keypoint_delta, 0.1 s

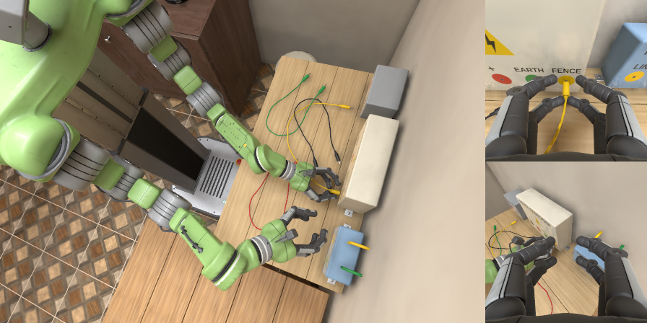R 30 736 44, 74 58 34, 42 0 -91, 31, tips 18 -24 147, 18 24 146, -18 24 146, -18 -24 146. L 102 932 168, 82 48 -31, -35 0 -94, 27, tips 18 22 146, 18 -21 146, -18 -9 142, -18 9 142. Base. Camera 1847, -19 94 28, 98 20 0

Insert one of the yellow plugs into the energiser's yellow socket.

R500500500498500504502500496t500499500i500500500m500500500r500500500 L500500500502500504498500496t500500500i500501500m500517491r500483491 B500500500
